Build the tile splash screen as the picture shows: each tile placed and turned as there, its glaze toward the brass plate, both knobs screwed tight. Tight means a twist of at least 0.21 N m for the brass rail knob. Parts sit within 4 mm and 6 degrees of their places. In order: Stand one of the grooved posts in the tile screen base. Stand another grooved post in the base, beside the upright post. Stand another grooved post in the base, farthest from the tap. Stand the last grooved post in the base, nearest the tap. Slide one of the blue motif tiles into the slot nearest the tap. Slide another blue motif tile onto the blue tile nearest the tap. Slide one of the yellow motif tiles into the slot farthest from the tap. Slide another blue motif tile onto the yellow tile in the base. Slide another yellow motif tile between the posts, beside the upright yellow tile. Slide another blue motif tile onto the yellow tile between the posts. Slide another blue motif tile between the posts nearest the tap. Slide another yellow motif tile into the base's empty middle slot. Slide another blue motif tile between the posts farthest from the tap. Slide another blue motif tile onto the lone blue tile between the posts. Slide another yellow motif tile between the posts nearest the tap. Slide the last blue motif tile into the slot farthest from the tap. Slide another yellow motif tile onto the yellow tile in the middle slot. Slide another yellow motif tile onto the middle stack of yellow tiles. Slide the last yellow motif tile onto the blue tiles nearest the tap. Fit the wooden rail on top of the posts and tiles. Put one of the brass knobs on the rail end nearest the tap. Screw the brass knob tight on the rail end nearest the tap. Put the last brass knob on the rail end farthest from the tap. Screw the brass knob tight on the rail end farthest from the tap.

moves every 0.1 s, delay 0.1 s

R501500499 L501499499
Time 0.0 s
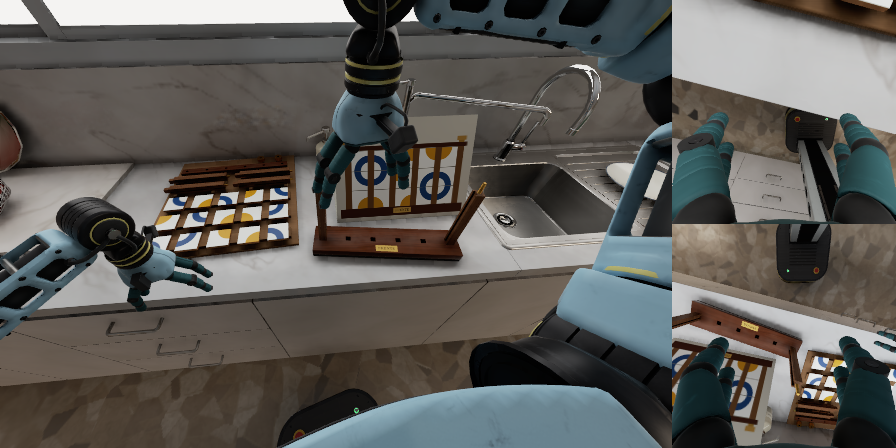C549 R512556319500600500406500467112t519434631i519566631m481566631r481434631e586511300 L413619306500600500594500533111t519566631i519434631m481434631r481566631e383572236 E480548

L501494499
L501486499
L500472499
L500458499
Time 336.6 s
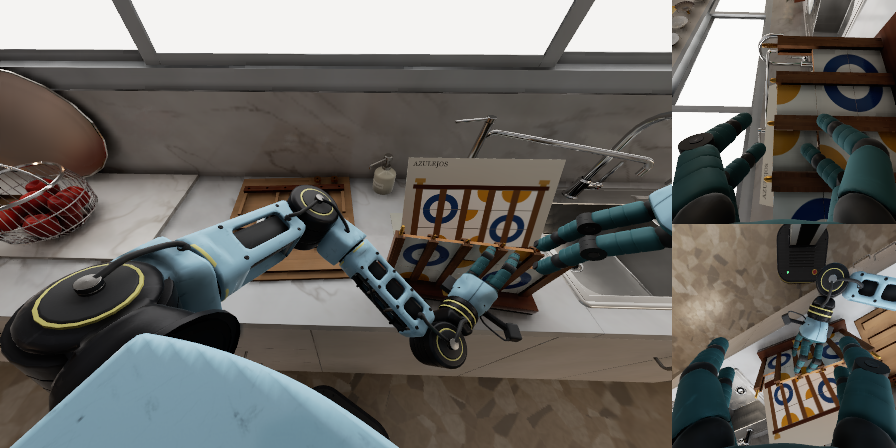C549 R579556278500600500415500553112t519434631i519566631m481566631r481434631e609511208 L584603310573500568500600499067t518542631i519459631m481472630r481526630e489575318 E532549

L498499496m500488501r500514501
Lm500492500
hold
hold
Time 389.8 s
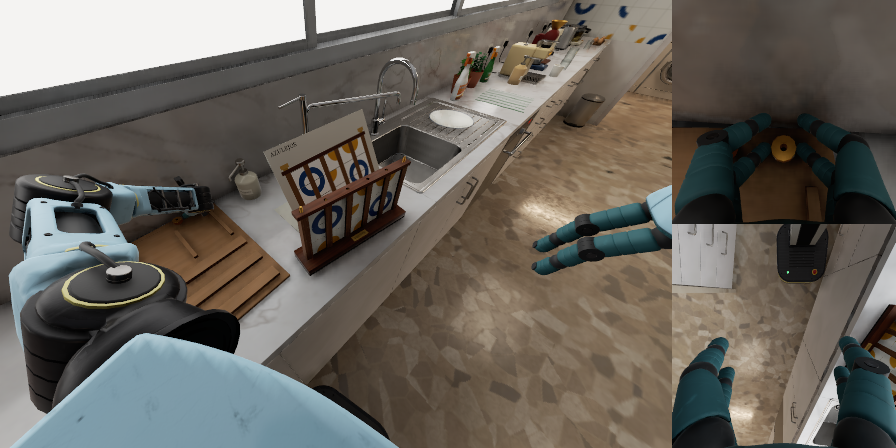C549 R579557278500600500415500553112t519434631i519566631m481566631r481434631e610511208 L375643397443562554568500573026t518522631i519479631m481478631r481522631e402560308 E532549

Lt500475486i500537477m500540476r500460475
Lt500488494i500519489m500534482r500467482
Lt500512505i500485507m500502501r500500501
Li500484507
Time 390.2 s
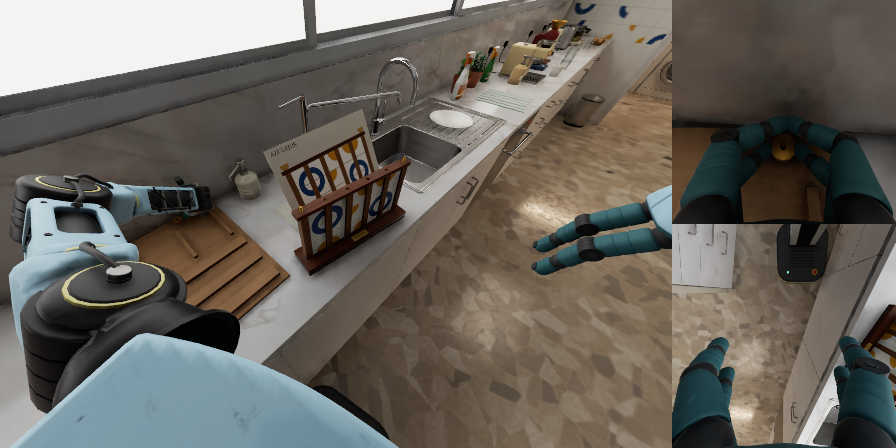C549 R579557278500600500415500553112t519434631i519566631m481566631r481434631e610511208 L375643397443562554568500573000t518507625i519497624m481480630r481518630e402560307 E532549

Lm500503501r500499501
hold
Lm500505499r500496500
Lm500505499
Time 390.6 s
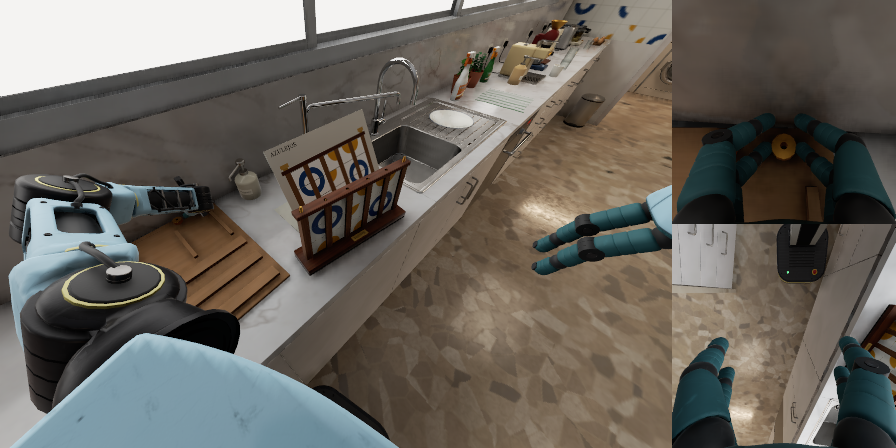C549 R579557278500600500415500553112t519434631i519566631m481566631r481434631e610511208 L375643397443562554568500573020t518518630i519482630m481479632r481521632e402560308 E532549

L500496499m500506499r500495500
L500490499t500499500i500501500r500494499
L500483499m500507498
L500477498r500493498
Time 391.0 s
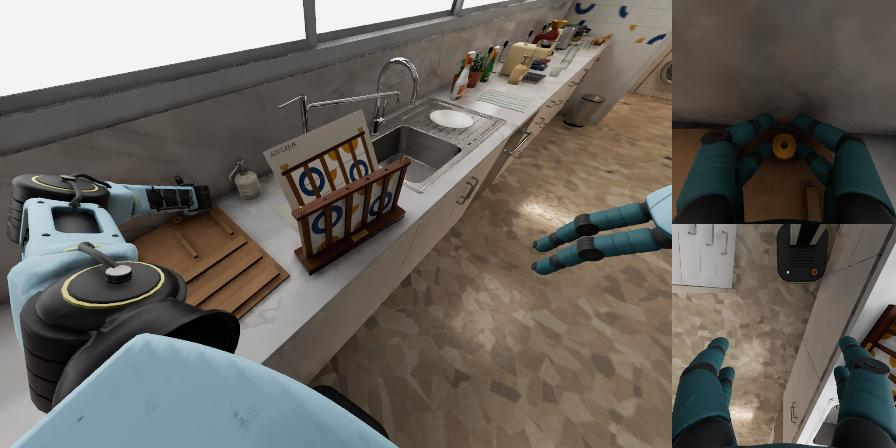C549 R579557278500600500415500553112t519434631i519566631m481566631r481434631e610511208 L375641397443562554568500573020t518518631i519482631m481480632r481521633e402560307 E532549

L500477498
Lm500507497r500492497
hold
Lm500508497r500492496
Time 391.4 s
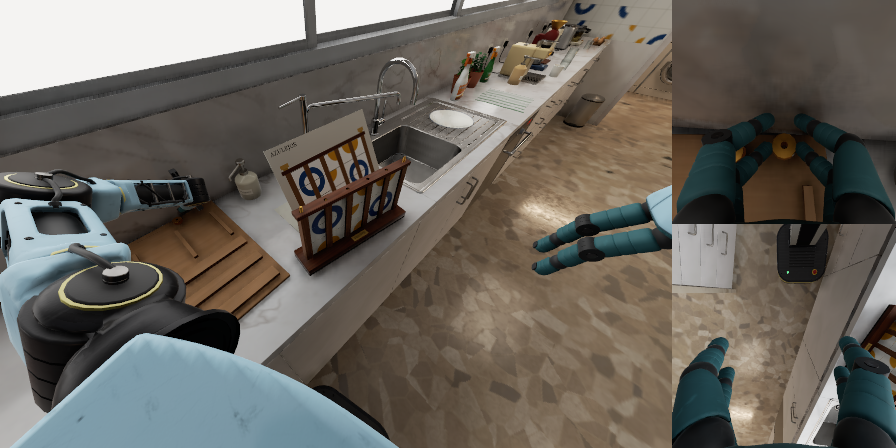C549 R579557278500600500415500553112t519434631i519566631m481566631r481434631e610511208 L375636397443562554568500573019t518518631i519482631m481480632r481521632e400557305 E532549

Lr500491497
Lr500491497
Lm500509497
L502498498r500490497
L510494497500500499500m500510497
